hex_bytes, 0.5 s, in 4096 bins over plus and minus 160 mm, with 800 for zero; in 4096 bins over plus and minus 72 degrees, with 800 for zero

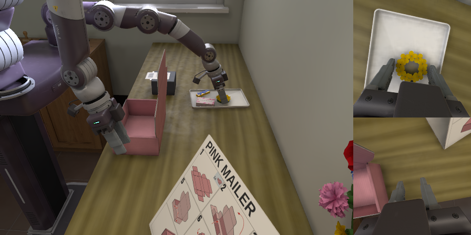R -153 453 527, 34 94 -8, -8 -5 -100, 36. L 209 577 1008, 37 93 2, 4 0 -100, 74. Base. Camera 1383, 0 57 82, 100 1 0

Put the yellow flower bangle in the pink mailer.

8008008008008008009EA8058088038007FC800491800800800
